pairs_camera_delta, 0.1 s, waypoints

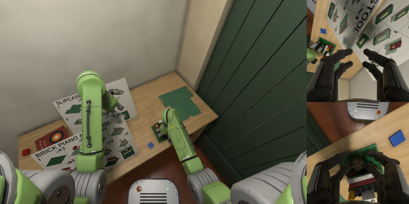R 84 216 862, 0 57 82, -100 7 -5, 45, tips 19 -31 146, 18 30 147, -18 22 149, -18 -21 149. L -198 34 657, 0 34 94, -87 -46 17, 25, tips 19 21 147, 18 -21 146, -18 -20 147, -18 20 147. Base. Head 0 55. Camera 864, 0 -57 -82

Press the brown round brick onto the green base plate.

R: position x=+0 y=+0 z=-1 rotation rx=+0.0 ry=-0.3 rz=-0.4 grip=+6 thumb thumb_x=+0 thumb_y=-3 thumb_z=+0 index index_x=+0 index_y=+3 index_z=+0 middle middle_x=+0 middle_y=+3 middle_z=+0 ring ring_x=+0 ring_y=-3 ring_z=+0 | L: position x=+0 y=+0 z=+0 grip=-1 thumb thumb_x=+0 thumb_y=+0 thumb_z=+0 index index_x=+0 index_y=+0 index_z=+0 middle middle_x=+0 middle_y=+0 middle_z=+0 ring ring_x=+0 ring_y=-1 ring_z=-1 | base forward=+0 left=+0 turn_left=+0.0 | head pan=+0.1 tilt=+0.0
